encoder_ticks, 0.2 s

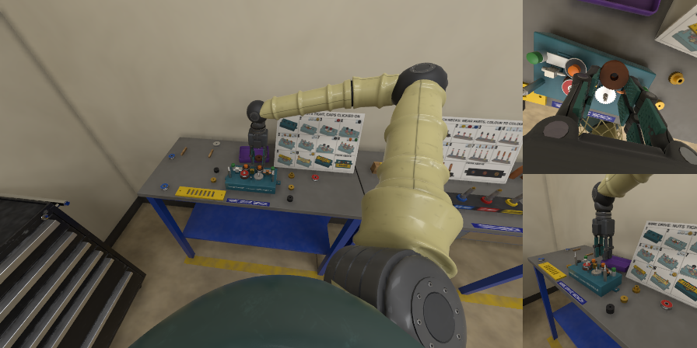R joints 122 64 45 109 -81 -71 -103, 678 -423 129, -1 1 -100, -64 -77 0, 38. Torso joints 701. Base. Head -35 45. Camera 117 -48 702, 58 -40 -71, -57 -82 0
3439,2772,2557,3283,1132,1237,882,38,701,0,0,2048,1650,2560

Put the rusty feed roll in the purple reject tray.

3410,2751,2570,3203,1147,1240,807,29,702,0,0,2048,1650,2560
